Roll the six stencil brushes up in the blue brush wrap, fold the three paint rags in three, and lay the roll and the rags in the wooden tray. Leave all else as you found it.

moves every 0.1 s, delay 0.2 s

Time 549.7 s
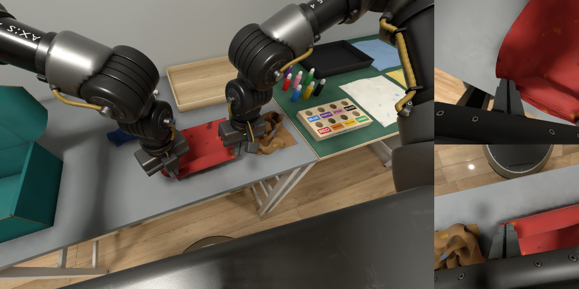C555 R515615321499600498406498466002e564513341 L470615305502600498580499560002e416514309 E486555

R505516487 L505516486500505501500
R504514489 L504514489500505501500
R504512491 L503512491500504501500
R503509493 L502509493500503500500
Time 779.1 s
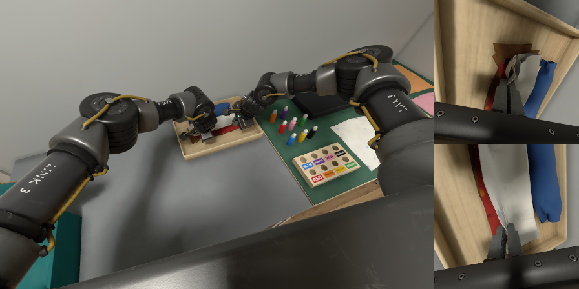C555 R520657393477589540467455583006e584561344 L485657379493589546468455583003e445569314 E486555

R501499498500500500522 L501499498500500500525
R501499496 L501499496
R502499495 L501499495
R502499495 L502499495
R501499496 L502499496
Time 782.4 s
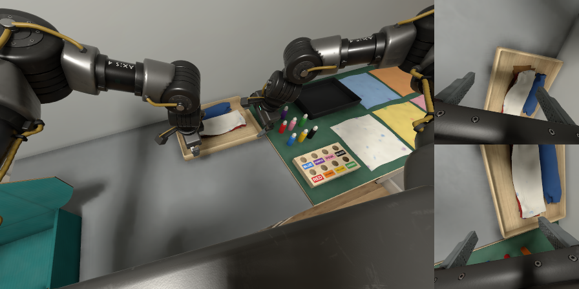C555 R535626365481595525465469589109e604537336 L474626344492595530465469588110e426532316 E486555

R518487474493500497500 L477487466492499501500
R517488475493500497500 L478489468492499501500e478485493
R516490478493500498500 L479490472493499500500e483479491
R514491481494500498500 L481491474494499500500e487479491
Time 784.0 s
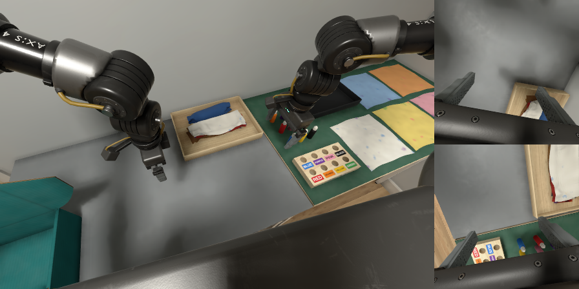C555 R550616345487599506464489592109e615530328 L455616318490599511464486592110e410516308 E486555

hold
hold
hold
hold
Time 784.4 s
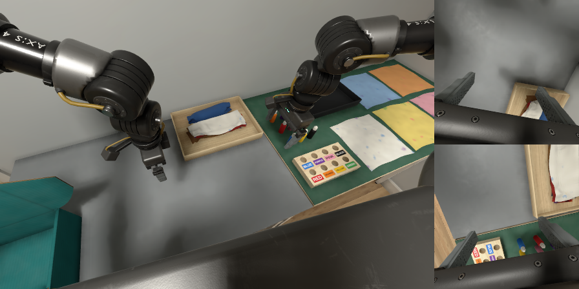C555 R550616345487599506464489592109e615530328 L455616318490599511464486592110e410516308 E486555

done
